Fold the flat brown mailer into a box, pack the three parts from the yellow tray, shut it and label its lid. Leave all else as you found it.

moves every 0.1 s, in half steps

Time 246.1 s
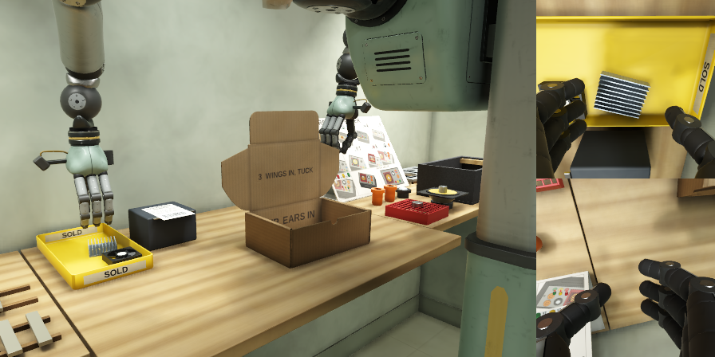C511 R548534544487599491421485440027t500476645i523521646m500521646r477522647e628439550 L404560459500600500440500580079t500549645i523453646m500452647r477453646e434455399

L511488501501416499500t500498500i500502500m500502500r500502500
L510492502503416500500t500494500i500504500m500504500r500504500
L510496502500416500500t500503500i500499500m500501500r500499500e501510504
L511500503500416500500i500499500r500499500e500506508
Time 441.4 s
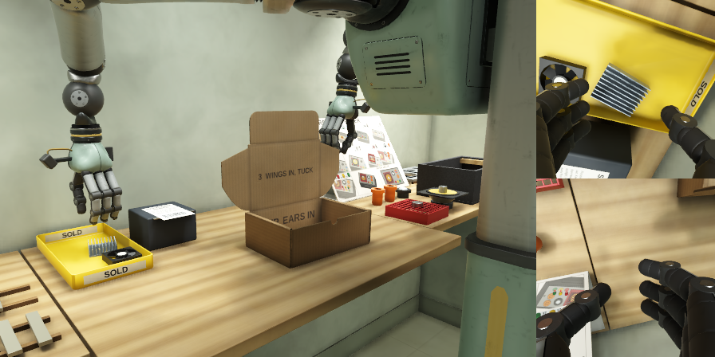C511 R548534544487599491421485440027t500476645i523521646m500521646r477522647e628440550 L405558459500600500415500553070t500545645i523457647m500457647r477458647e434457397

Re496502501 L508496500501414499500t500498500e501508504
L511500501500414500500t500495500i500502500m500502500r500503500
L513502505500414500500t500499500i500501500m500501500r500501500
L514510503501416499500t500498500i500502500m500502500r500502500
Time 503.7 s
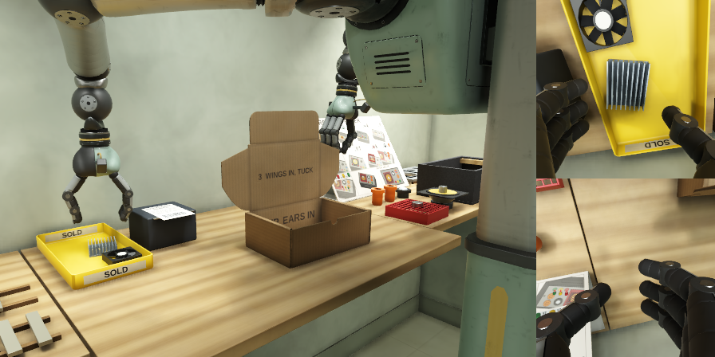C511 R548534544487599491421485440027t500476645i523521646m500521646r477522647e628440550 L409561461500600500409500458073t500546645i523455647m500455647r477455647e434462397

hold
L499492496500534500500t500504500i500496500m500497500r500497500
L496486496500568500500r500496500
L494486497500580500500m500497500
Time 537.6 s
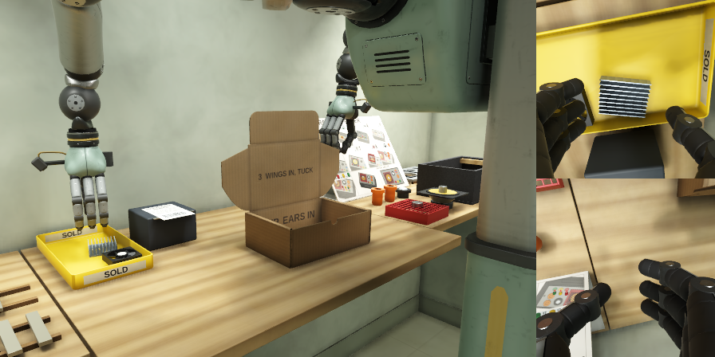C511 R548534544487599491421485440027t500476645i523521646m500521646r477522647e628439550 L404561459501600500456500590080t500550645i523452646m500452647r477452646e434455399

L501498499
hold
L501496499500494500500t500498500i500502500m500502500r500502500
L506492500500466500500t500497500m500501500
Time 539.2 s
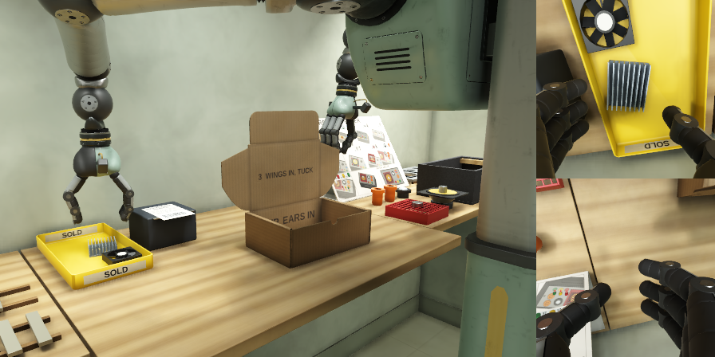C511 R548534544487599491421485440027t500476645i523521646m500521646r477522647e628439550 L409561461500600500410500457074t500546645i523455646m500455647r477455646e434462397

hold
L499492499500534500500t500504500i500496500m500497500r500496500
L494486497500568500500
L493484495500584500500i500497500m500497500r500497500
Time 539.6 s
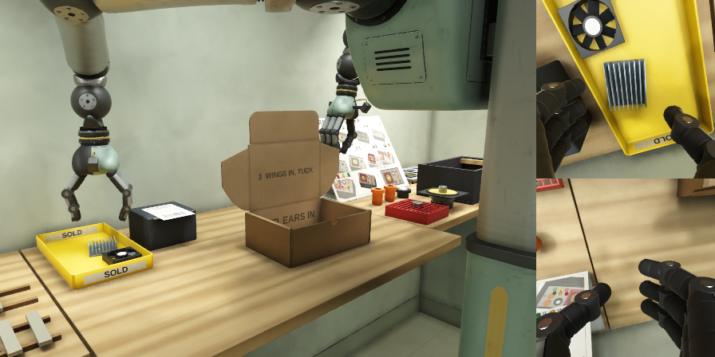C511 R548534544487599491421485440027t500476645i523521646m500521646r477522647e628439550 L409560461500600500404500473076t500548645i523453646m500454647r477454646e434460397

L495488494500584500500
L495492494500582500500
Re496502501 L493496495500582503500e501482510
L492498497500584503500
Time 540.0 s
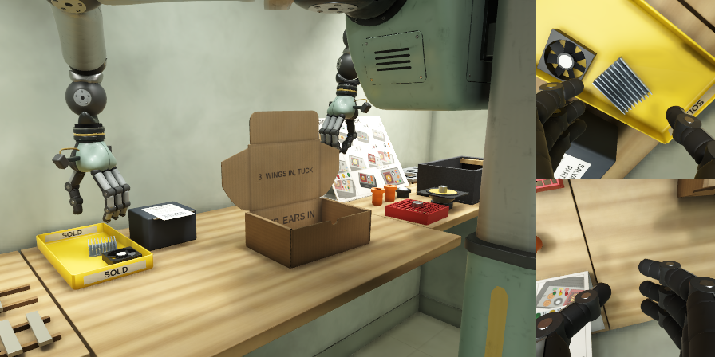C511 R548534544487599491421485440027t500476645i523521646m500521646r477522647e628439550 L407558460500600500409500541080t500550645i523452646m500452647r477452646e434457397

L492502494500584500500
L490510492500582500500
L490514495500578500500
L494508497500548500500
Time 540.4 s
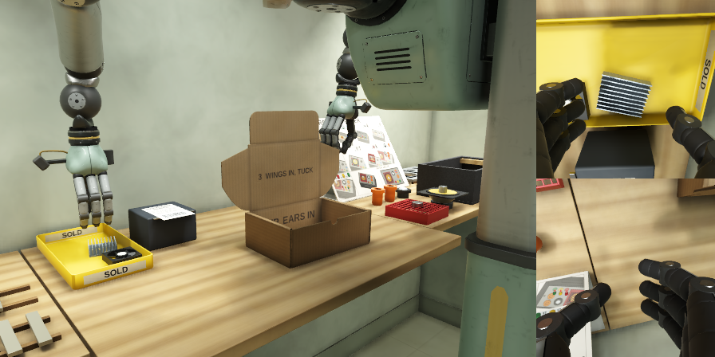C511 R548534544487599491421485440027t500476645i523521646m500521646r477522647e628439550 L404560459501600500449500586081t500550645i523452646m500452647r477452646e434455398

L500502497500518500500
hold
hold
L506492500501464501500t500497500i500502500m500502500r500502500
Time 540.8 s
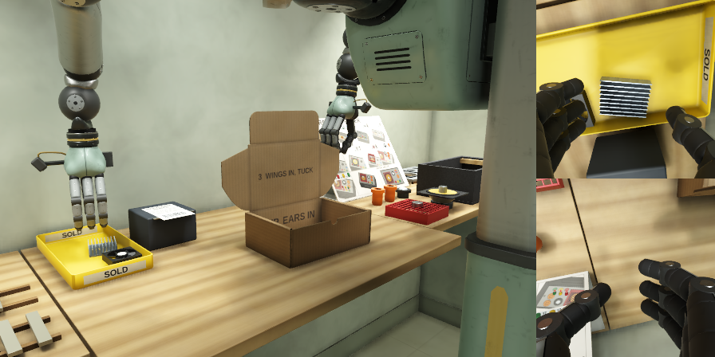C511 R548534544487599491421485440027t500476645i523521646m500521646r477522647e628439550 L404561459501600500456500590081t500550645i523452646m500452647r477452646e434455399

L507486502500430500500t500496500m500501500
L510486502500418500500t500490499i500505500m500505500r500505500
L510490502500418500500t500498500i500502500m500502500r500502500e500506503
L511492501500418500500t500495500i500504500m500504500r500504500e500504503
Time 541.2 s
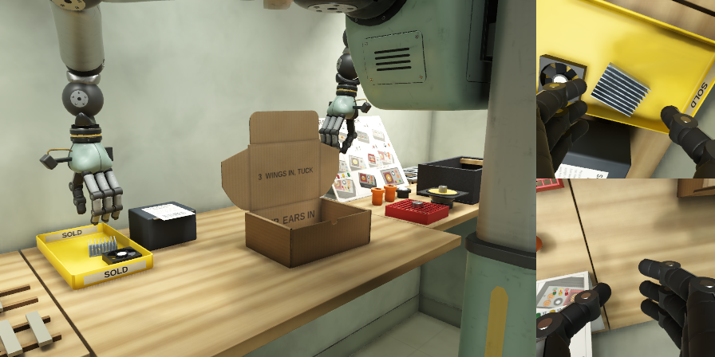C511 R548534544487599491421485440027t500476645i523521646m500521646r477522647e628439550 L405559459500600500415500552071t500544645i523455646m500455647r477455646e434457397

L511494503500418500500t500503500i500500501m500501500r500500501
L511498503500416500500i500499500m500499500r500499500
L511504503501416499500i500499500m500499500r500499500
L513512502501416499500
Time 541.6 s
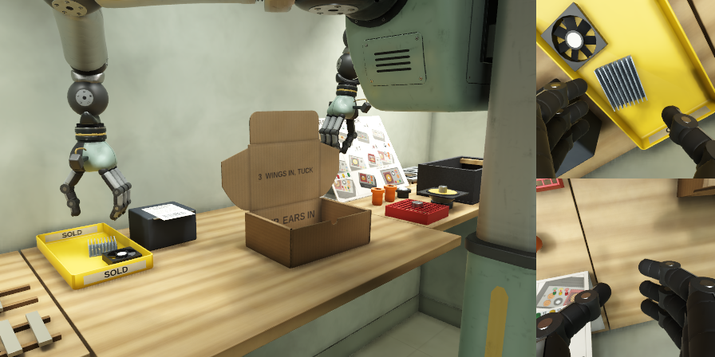C511 R548534544487599491421485440027t500476645i523521646m500521646r477522647e628440550 L407558460500600500400500501073t500546645i523455647m500455647r477455647e434459396

L513514502500422500500
L510508502500452500500
L506502500500482500500
hold
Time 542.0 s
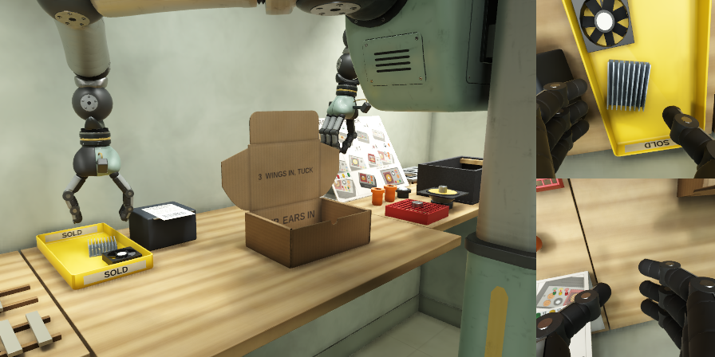C511 R548534544487599491421485440027t500476645i523521646m500521646r477522647e628440550 L409561461500600500410500457074t500546645i523455647m500455647r477455647e434462396

hold
L499492499500536500500t500502500i500498500m500498500r500498500
L494486497500570500500t500504500i500496500m500496500r500496500e500482508
L493486495500584500500e500478508
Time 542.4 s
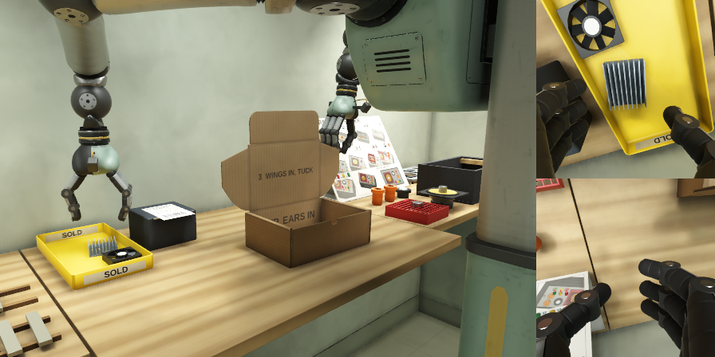C511 R548534544487599491421485440027t500476645i523521646m500521646r477522647e628440550 L408560461500600500402500481076t500548645i523454647m500454647r477454647e434460397

L495488494500584500500i500498500m500498500e501480507
L496492496500582500500r500499500
L493494495500584500500
L492500494499586501500
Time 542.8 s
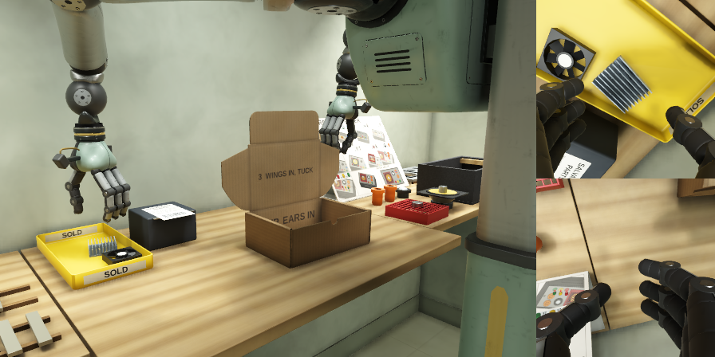C511 R548534544487599491421485440027t500476645i523521646m500521646r477522647e628440550 L407558460501600500409500542080t500550645i523452647m500452647r477452647e434457397

L492504494500584503500
L492510494500584500500
L490512492500578500500
L494508497501548501500
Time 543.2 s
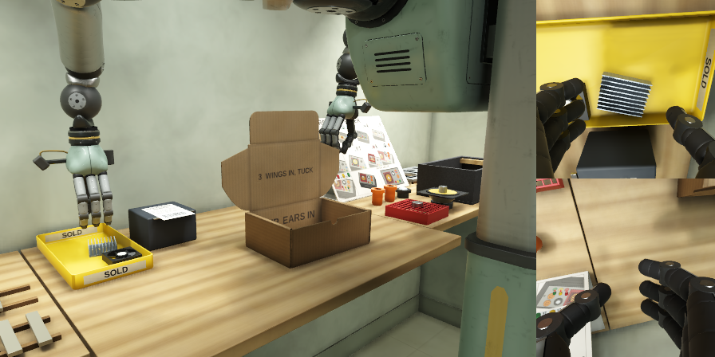C511 R548534544487599491421485440027t500476645i523521646m500521646r477522647e628440550 L404560459500600500450500587081t500550645i523452647m500452647r477452647e434456398

L500502497500518500500
hold
hold
L506492500501464501500t500498500i500501500m500502500r500501500
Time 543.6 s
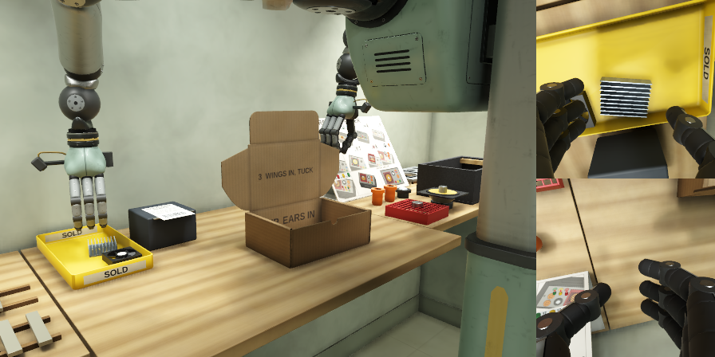C511 R548534544487599491421485440027t500476645i523521646m500521646r477522647e628440550 L404561459501600500457500590081t500550645i523452647m500452647r477452647e434456398

L508486500500428500500t500494500i500505500m500505500r500505500
L508486500500414500500t500495500e500502503
L508488503500414500500m500504500r500505500
L510492502500416500500t500501500i500501500m500501500r500501500
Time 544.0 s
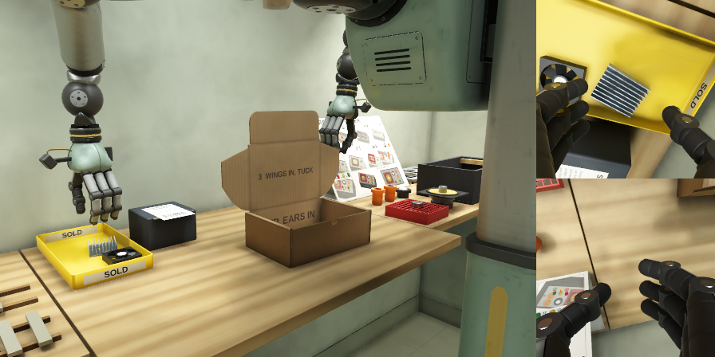C511 R548534544487599491421485440027t500476645i523521646m500521646r477522647e628440550 L405558459500600500415500552072t500546645i523456647m500456647r477456647e434456397

L510496502501416499500t500494500i500504500m500504500r500503500
L510500502501414499500t500501500i500501500m500501500r500501500
L513504502500414500500t500499500
L513510502500414500500
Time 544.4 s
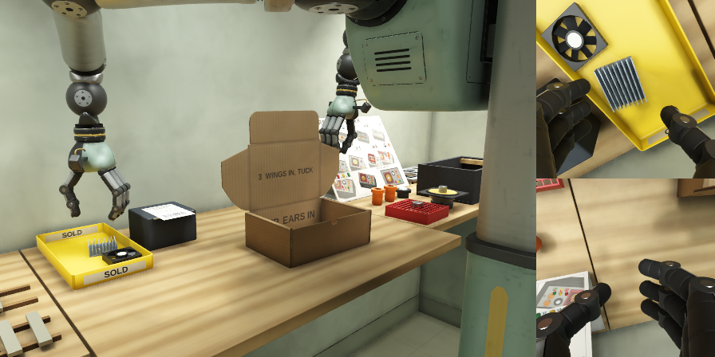C511 R548534544487599491421485440027t500476645i523521646m500521646r477522647e628440550 L407559460500600500400500491069t500545645i523458647m500458647r477458647e434460396

L513514502500422500500
L508508503500450500500
L504500502
hold
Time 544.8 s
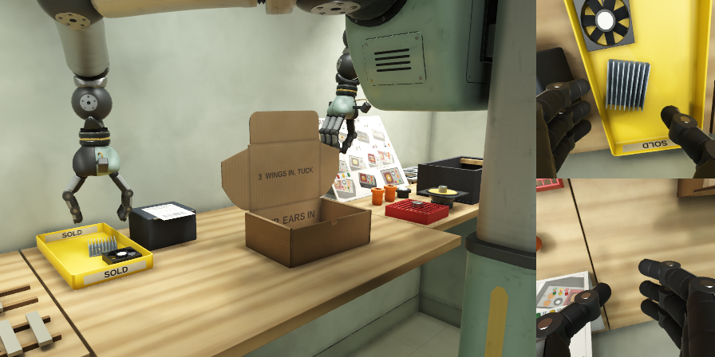C511 R548534544487599491421485440027t500476645i523521646m500521646r477522647e628440550 L409561461500600500411500455069t500545645i523458647m500458647r477458647e434462397

L502500496500500500500
L501498499500506500500t500501500i500498500m500498500r500498500
L499492499500536500500t500505500i500494500m500494500r500495500e501490507
L497486497500566500500m500494500r500494500e500480508
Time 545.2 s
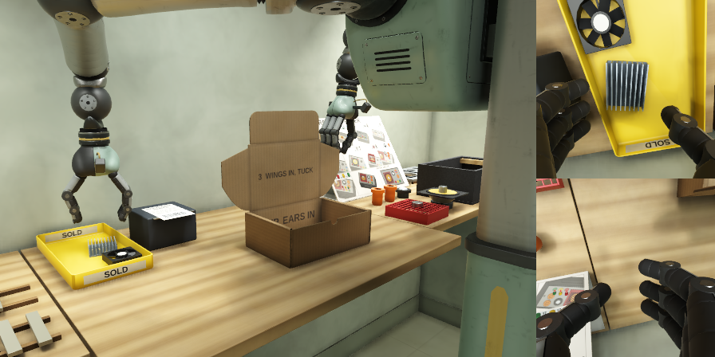C511 R548534544487599491421485440027t500476645i523521646m500521646r477522647e628440550 L408560460500600500406500465072t500546645i523456647m500456647r477456647e434462397

L494486497500580500500e501482507
Re494498500 L493488495501584501500e500484506
L495492494500584500500
L494492497500586500500t500501500
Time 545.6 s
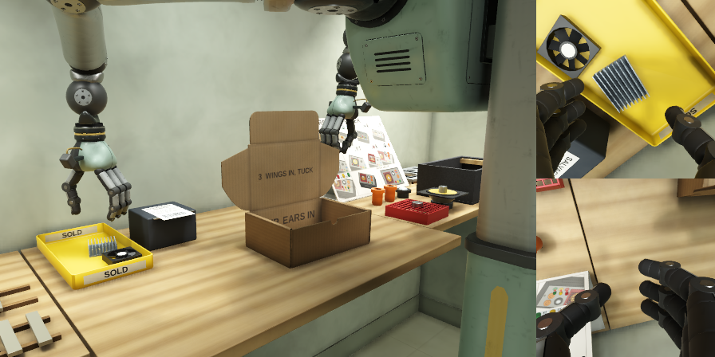C511 R548534544487599491421484440027t500476645i523521646m500521646r477522647e628439550 L407558460500600500404500526079t500549645i523452647m500452647r477452647e434457397

L493502495499584501500
L490502495500584503500
L490510495500586500500
L493514495500578500500
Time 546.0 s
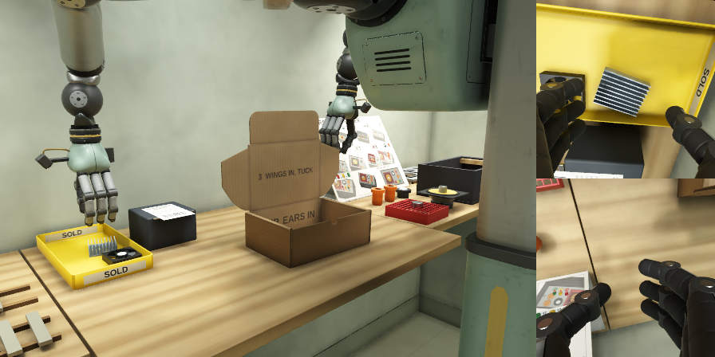C511 R548534544487599491421485440027t500476645i523521646m500521646r477522647e628439550 L405559459500600500438500578080t500549645i523452647m500452647r477452647e434456398

L497508497500548500500
hold
L501498499501502501500
hold
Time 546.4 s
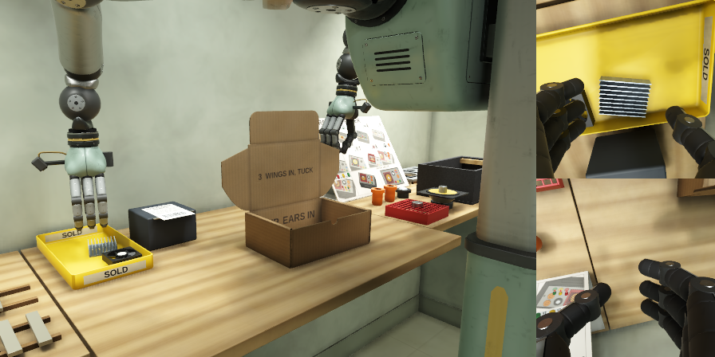C511 R548534544487599491421485440027t500476645i523521646m500521646r477522647e628439550 L404561459500600500456500590080t500550645i523452647m500452647r477452647e434456398

L501498499500500500500
L501498499
hold
L503496497500494500500t500498500i500502500m500502500r500501500
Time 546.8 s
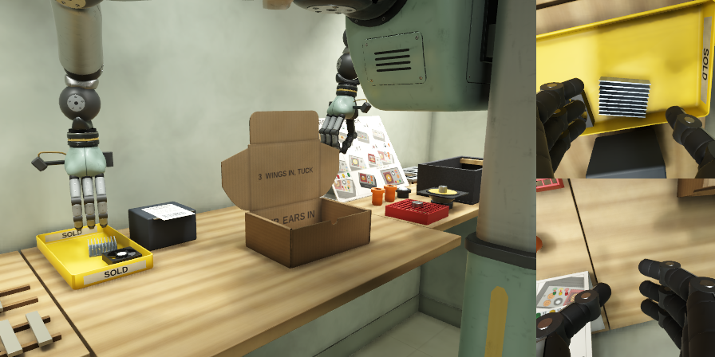C511 R548534544487599491421485440027t500476645i523521646m500521646r477522647e628439550 L404561459500600500456500590080t500550645i523452647m500452647r477452647e434456399

L506492500500464500500t500495500i500505500m500505500r500505500e500500506
L508488500500434500500e500502503
L510488502500420500500i500505500m500505500r500505500e500504503
L510488502500416500500i500504500m500504500r500505500
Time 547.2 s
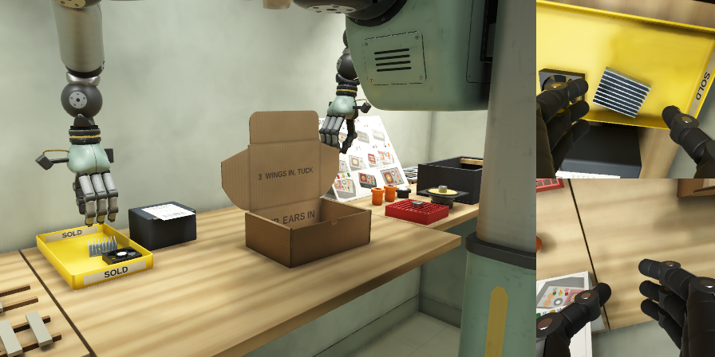C511 R548534544487599491421485440027t500476645i523521646m500521646r477522647e628439550 L405559459500600500424500565071t500546645i523457647m500457647r477456647e434456398

L510492502500416500500t500498500
L510496502500414500500t500497500r500502500
L510500502500416500500t500494500i500503500m500503500r500502500
L514502503501418499500t500499500i500501500m500501500r500501500
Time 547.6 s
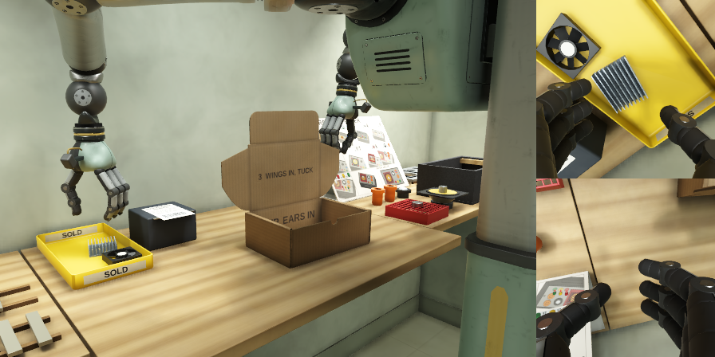C511 R548534544487599491421485440027t500476645i523521646m500521646r477522647e628439550 L407558460500600500400500507066t500543645i523459647m500459647r477459647e434459397

L514508503501416499500t500499500
L513514502500422500500
L507510502500450500500
L503502500500482500500
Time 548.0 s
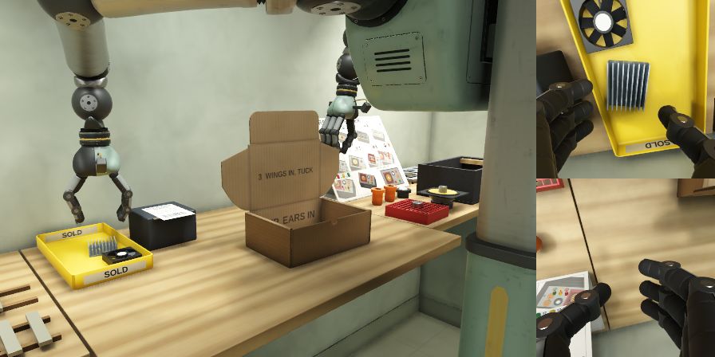C511 R548534544487599491421485440027t500476645i523521646m500521646r477522647e628439550 L409561461500600500410500457064t500542645i523460647m500460647r477460647e434463397

L501498499
hold
L503498497501506501500t500502500i500498500m500498500r500498500
L500492497501536501500t500505500i500494500m500494500r500495500e498488504
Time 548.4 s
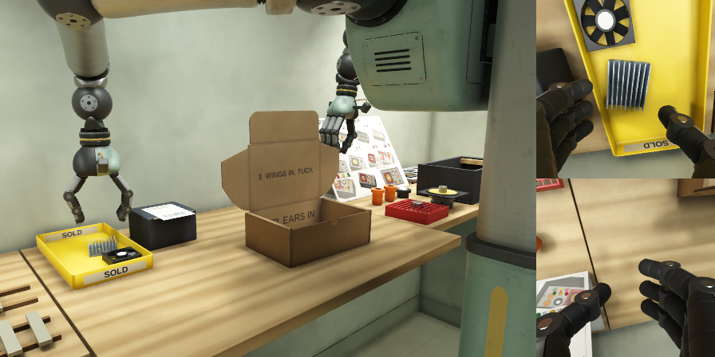C511 R548534544487599491421485440027t500476645i523521646m500521646r477522647e628439550 L409561461500600500410500457065t500542645i523460647m500460647r477460647e434463396

L496486496500566500500t500508500i500492500m500492500r500492500e498478510
L494484497500580500500i500493500m500493500
L493488495499584501500
L493494495500582500500
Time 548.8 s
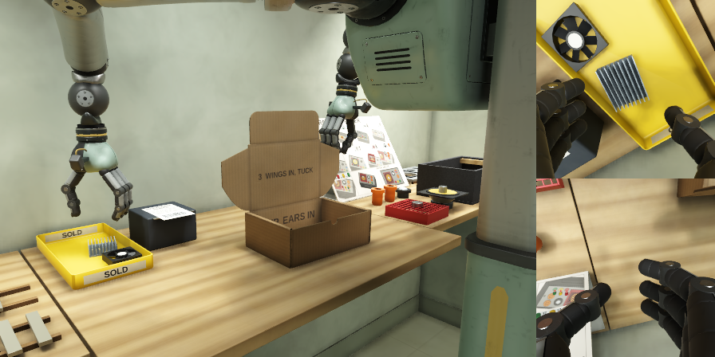C511 R548534544487599491421485440027t500476645i523521646m500521646r477522647e628439550 L407559460500600500401500510079t500549645i523452647m500452647r477453647e434458397

L493494495500584500500
L493498495499584501500
L492504494499584501500
L490510492500584500500
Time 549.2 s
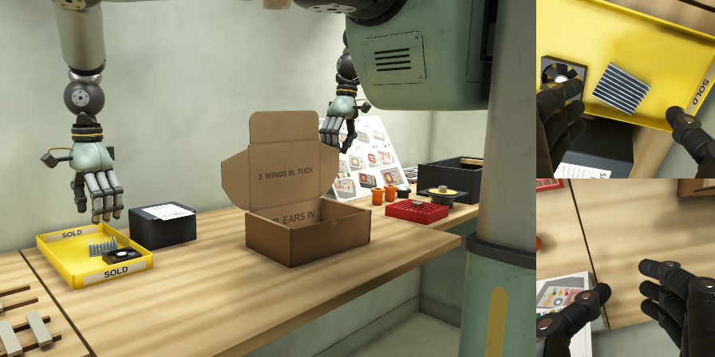C511 R548534544487599491421485440027t500476645i523521646m500521646r477522647e628439550 L406558460500600500421500561080t500550645i523452647m500452647r477452647e434456398

L492514494500578500500
L494508497501548501500e501494510
L499502499501518501500
hold
